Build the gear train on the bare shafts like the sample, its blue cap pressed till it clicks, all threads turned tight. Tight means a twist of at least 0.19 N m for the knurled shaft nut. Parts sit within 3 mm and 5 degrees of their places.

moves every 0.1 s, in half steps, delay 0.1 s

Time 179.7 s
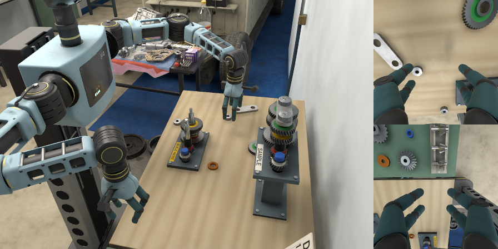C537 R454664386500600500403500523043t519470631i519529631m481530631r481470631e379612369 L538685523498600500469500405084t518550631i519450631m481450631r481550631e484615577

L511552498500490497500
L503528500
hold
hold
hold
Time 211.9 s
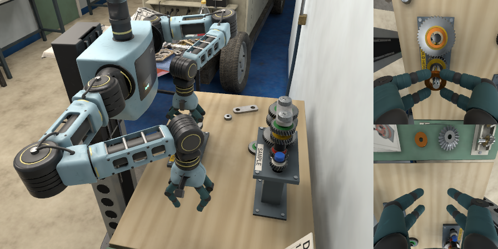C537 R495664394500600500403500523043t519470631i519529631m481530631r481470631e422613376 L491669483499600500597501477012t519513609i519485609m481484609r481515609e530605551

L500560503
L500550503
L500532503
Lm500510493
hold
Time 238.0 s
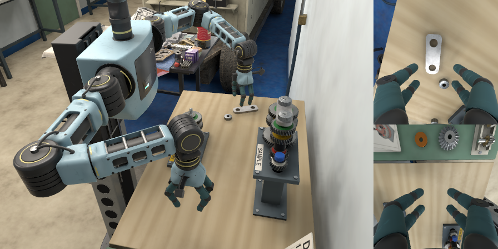C537 R495664394500600500403500523043t519470631i519529631m481530631r481470631e422612376 L552688552499600500523500403065t518541631i519459631m481459631r481541631e506614611

L521544515
hold
hold
hold
hold
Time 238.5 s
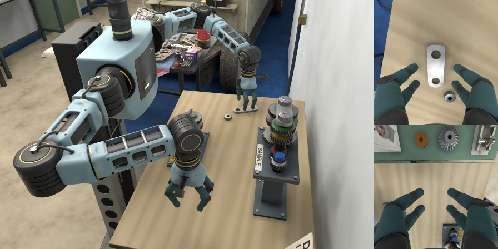C537 R494664394500600500403500523043t519470631i519529631m481530631r481470631e422612376 L555694555500600500519500402065t518541631i519459631m481459631r481541631e508616610

hold
hold
L504504501
hold
hold
L502504501
L502504501
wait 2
L502522501t500495500i500505500m500505500r500495500
L500540503
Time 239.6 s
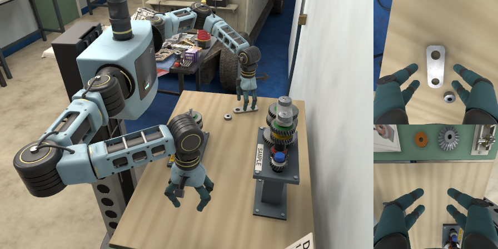C537 R494664394500600500403500523043t519470631i519529631m481530631r481470631e422612376 L555695554500600500519500402065t518541631i519459631m481459631r481541631e508616609

L500548503i500505500m500505500r500495500
L502544501t500495500i500505500m500505500r500495500
L502530501t500495500i500505500m500505500r500495500
L502518501498500499500t500495500i500505500m500505500r500495500
Lt500495500i500505500m500505500r500495500
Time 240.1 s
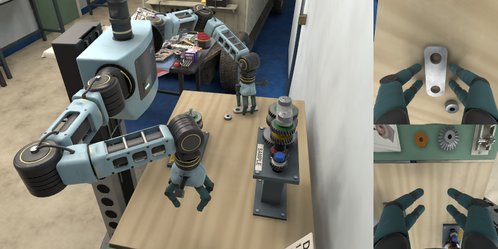C537 R495664394500600500403500523043t519470631i519529631m481530631r481470631e422612376 L555702554500600500519500402050t518533631i519466631m481466631r481534631e509618608

Lt500495500i500505500m500505500r500495500
Lt500495500i500505500m500505500r500495500
Lt500495500i500505500m500505500r500495500
Lt500495500i500505500m500505500r500495500
Lt500497500i500505500m500505500r500495500
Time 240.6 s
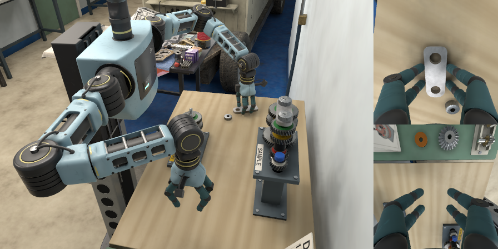C537 R494664394500600500403500523043t519470631i519529631m481530631r481470631e422612376 L555702555500600500519500402038t518526631i519472631m481471631r481527631e509618608

Lt501500500i500501500m500505500r500498500
Lt500495499i500507499m500506499r500494499
Lt500489497i500516496m500516496r500485496
L503502502t500483494i500525491m500524491r500476491
L504488501t500483494i500527490m500526491r500476491
L501468498
L496434492500494500500
L484408484500486500500t500485495
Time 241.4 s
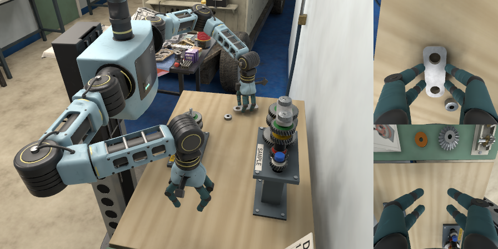C537 R495664394500600500403500523043t519470631i519529631m481530631r481470631e422612376 L555699554500600500519500402034t519523631i519473631m481474631r481524631e508618609

L469392468500476500500e492462511
L452392451499468502500
L435404433499460502500
L422418419500454503500
L414432411500450503500
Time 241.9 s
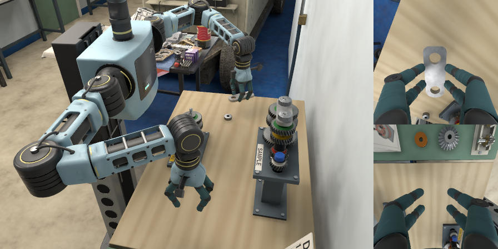C537 R494664394500600500403500523043t519470631i519529631m481530631r481470631e422613376 L546679546501600499537499407034t519523631i519473631m481474631r481524631e506612611

L409442407500446503500
L406450405499444502500
L406452405499444502500
L406454405499444502500e560466420
L405452402499444502500
